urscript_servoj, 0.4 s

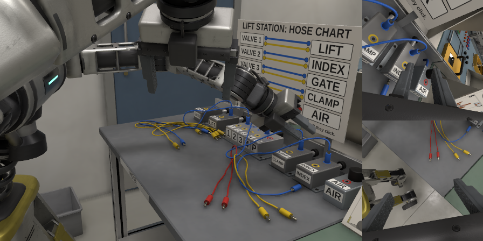R joints 134 68 -100 111 133 -85 -24, 358 -206 318, 10 51 -85, 96 -28 -5, 100. L joints 92 11 -99 71 42 -61 -51, 676 24 142, 81 1 -58, 46 -63 63, 30. Torso joints 388. Base. Camera 287 -673 431, 12 94 -33, 99 -12 0
servoj([2.3435, 1.1948, -1.7536, 1.9425, 2.3279, -1.4850, -0.4120]) # right
rq_move(23) # right
servoj([1.6116, 0.1919, -1.7319, 1.2434, 0.7308, -1.0733, -0.8959]) # left
rq_move(185) # left
set_torso([0.388])
set_base([0.000, 0.000, 0.0000])

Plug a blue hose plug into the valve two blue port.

servoj([2.3431, 1.1956, -1.7536, 1.9425, 2.3281, -1.4850, -0.4126]) # right
servoj([1.5103, 0.0881, -1.5141, 1.1353, 0.6942, -1.2945, -0.2269]) # left
